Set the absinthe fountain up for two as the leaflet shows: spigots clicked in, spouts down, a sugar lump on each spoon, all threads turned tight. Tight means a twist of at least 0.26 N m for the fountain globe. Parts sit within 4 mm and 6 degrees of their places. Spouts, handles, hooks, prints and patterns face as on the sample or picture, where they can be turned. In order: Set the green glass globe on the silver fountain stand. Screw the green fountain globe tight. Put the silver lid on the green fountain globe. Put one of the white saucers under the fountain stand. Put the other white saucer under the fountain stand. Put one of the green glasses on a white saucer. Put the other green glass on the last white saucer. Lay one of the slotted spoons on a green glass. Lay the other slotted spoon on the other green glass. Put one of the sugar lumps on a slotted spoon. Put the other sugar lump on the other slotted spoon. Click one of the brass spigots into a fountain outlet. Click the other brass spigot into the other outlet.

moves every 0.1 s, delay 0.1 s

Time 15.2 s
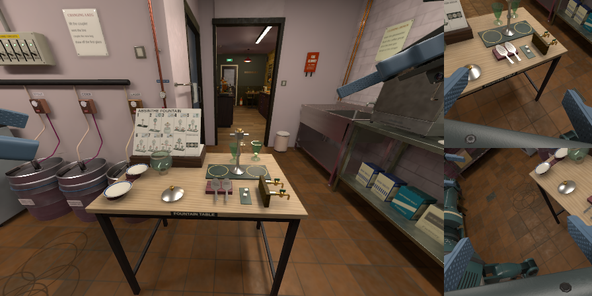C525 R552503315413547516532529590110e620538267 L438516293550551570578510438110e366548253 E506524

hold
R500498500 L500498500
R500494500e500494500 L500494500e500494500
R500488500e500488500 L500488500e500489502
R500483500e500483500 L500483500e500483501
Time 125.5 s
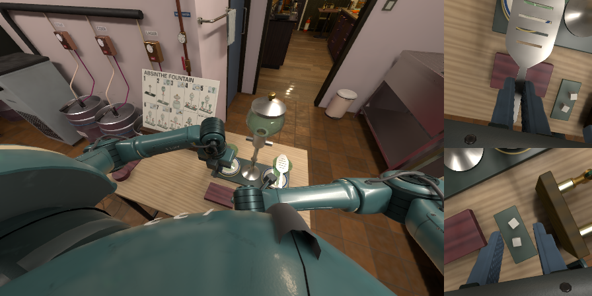C549 R524635295527590535583496445036e581571279 L496620332504599513594500467010e422581315 E520549

R486531487503501501500e482520497 L510509521
R492522492502500501500 L506508514
R496514496 L504507507500499500500
R498507498
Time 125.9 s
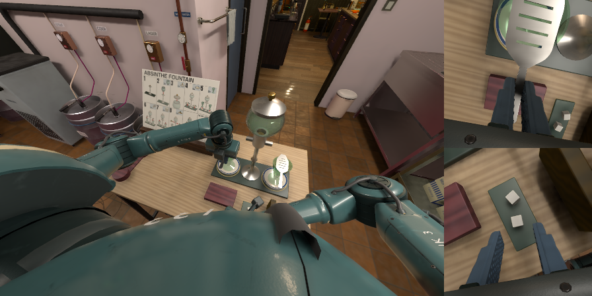C549 R519647290527588539583499444036e575577278 L500623340504599513594500467010e426582316 E520549

hold
hold
hold
R501503502 L500503500
R502507504 L500505501
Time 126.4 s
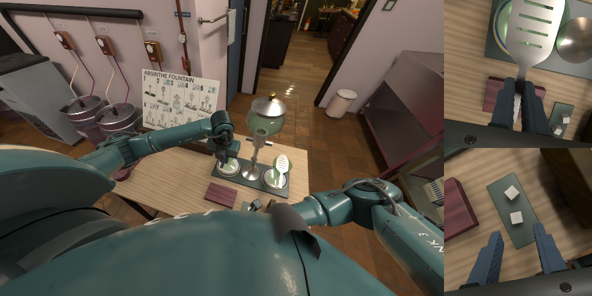C549 R519648290527588539583499444036e575577278 L500624340504599513595500468010e426582316 E520549

R504512506501500500500 L500507500
R505515508 L500507500500501500500
R505516508 L500506500
R504515507 L500503501501500500516
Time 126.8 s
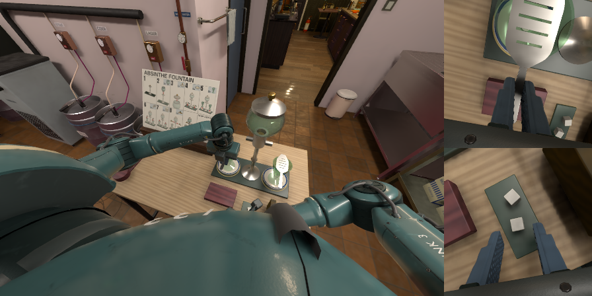C549 R521654293527588540583500444036e576579277 L500627340504599512594500467010e426583315 E520549

R503511505
R502506502 L499501500500500500500
hold
L500500500
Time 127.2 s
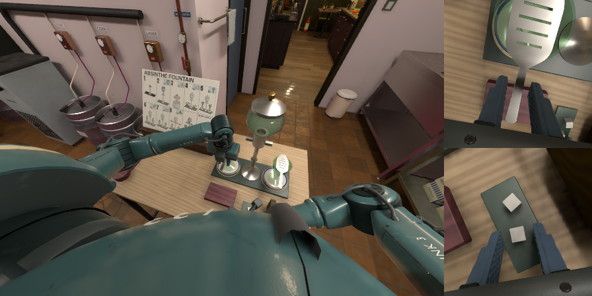C549 R522658295527588540583500444036e576580276 L500627340504599513594501467026e426583315 E520549

R500500500500500500478
hold
R500500501
hold
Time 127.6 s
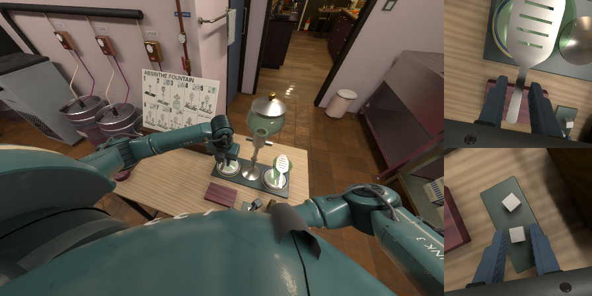C549 R522658295527588540583500444023e576580276 L500627340504599513594501467026e426583315 E520549

hold
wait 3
R500497500 L500498500
R500493500 L500496499
R501486502 L499493499
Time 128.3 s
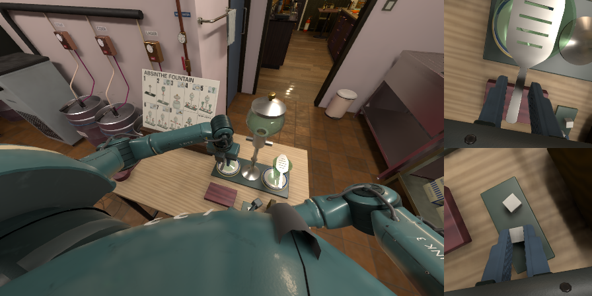C549 R522658295527588540583500444015e576580276 L500627340504599513594501467026e426583315 E520549

R502478505 L499490498
R505471509e509481507 L500487497500502499500
R508465513500501501500e513476508 L501486496500505499500
R514462517e519473506 L501487494501508498500
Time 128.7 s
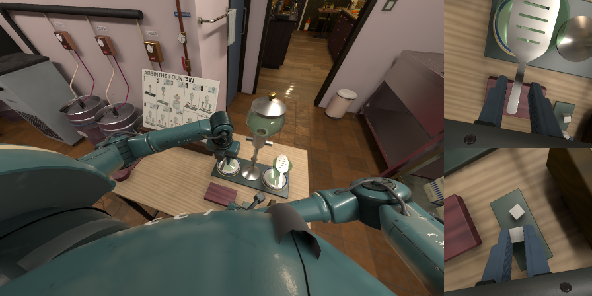C549 R523649297527588540583500444015e579575278 L500623339505599513594500466026e425582316 E520549

R520462522 L502488493501510497500
R525464526500499500500 L504490491501513496500
R529467529500497501500 L505494489502516495510
R532471532500496500500 L506497488502517495500
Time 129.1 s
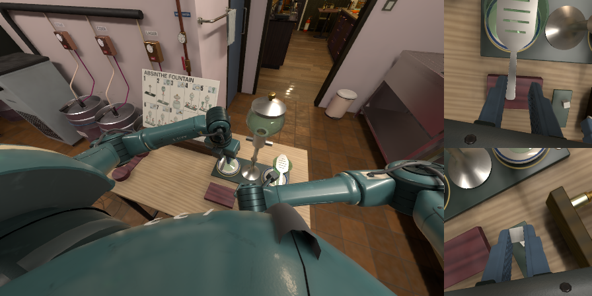C549 R533630308526588539583501444015e592559278 L501617336512598513586496449027e422579316 E520549

R533474533500495500500 L507499487502518495500
R534479535500494500500e524474488 L507502486502518495500
R534484537500492499500 L507504485503518494500
R531490535501491499500 L507506484503518494500
